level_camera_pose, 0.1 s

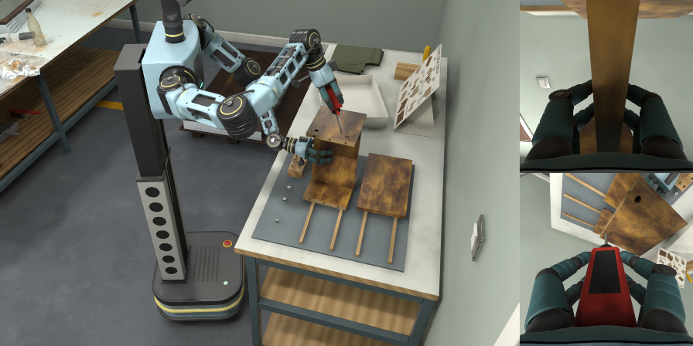R 209 771 1238, 44 90 4, -15 3 99, 35, tips 18 -27 129, 19 24 130, -19 25 130, -19 -25 130. L 239 1094 1371, 93 0 -37, 37 0 93, 9, tips 18 13 130, 19 -12 130, -19 -12 130, -19 12 131. Base. Camera 1277, -2 65 76, 100 3 0
R552693560544590504485503599035t500500500i500500500m500500500r500500500 L560774593593500463537500593009t500500500i500500500m500500500r500500500 B500500500

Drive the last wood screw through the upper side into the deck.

R546692543555583502492503600020t500531486i500455472m500455472r500544472 L560774593593499463537500593000t500471483i501545459m501545457r501454454
